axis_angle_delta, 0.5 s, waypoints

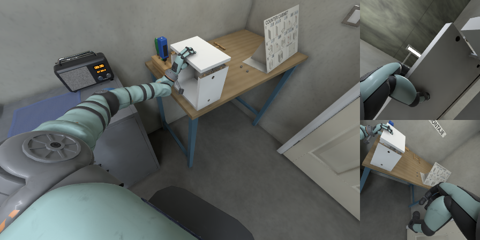R 441 -221 382, 0 0 -100, 91 42 0, 9, tips 14 24 90, 15 55 91, 5 37 62. L 647 288 239, 89 -43 13, 15 0 -99, 10, tips 12 -28 104, 18 -50 105, 3 -50 105. Base. Head 29 50. Camera 89 38 562, 52 31 -80, 48 -88 -3

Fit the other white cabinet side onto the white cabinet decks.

right position: 0.0 0.0 0.0; gripper: 0.9; thumb: 0.0 0.0 0.0; middle: 0.0 0.0 0.0
left position: 0.0 0.0 -1.3; rotation: -0.22 -0.97 0.13 0.2; gripper: 0.0; thumb: 0.5 -3.1 -1.6; index: -0.2 2.2 -1.1; middle: 0.1 1.1 -0.5
base: 0.0 0.0 0.0
head: 0.1 -0.1
